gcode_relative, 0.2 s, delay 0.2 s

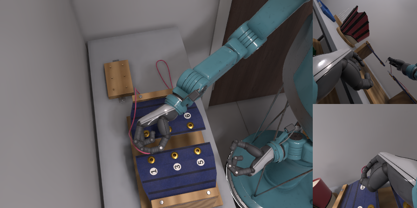R 595 25 929, 30 89 -34, 95 -32 0, 0, tips 18 41 107, 19 51 108, 6 45 63. L 373 37 822, 83 -54 10, -55 -84 0, 15, tips 18 -26 107, 17 -68 107, 6 -43 75. Base. Camera 636 326 1674, -11 -51 -85, -97 25 -3

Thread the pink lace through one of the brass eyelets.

T1 G91 G1 X0.7 Y2.3 Z-3.5 A2.2 B-0.7 C0.3 S0.1
